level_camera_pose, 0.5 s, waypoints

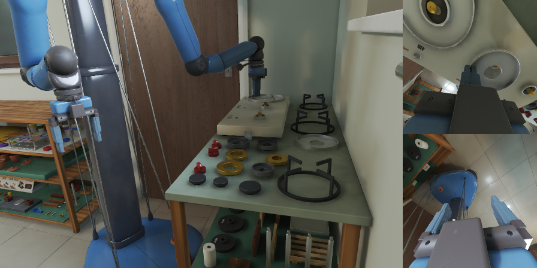R -361 255 749, 0 100 0, -73 0 -68, 94. L 247 273 1356, 0 100 0, 16 0 -99, 3. Base. Camera 384, -2 32 95, 100 7 0
R410564437500600500427500432094 L562568589500600500516500401003 B500500500

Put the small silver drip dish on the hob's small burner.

L564570588500600499516499401000
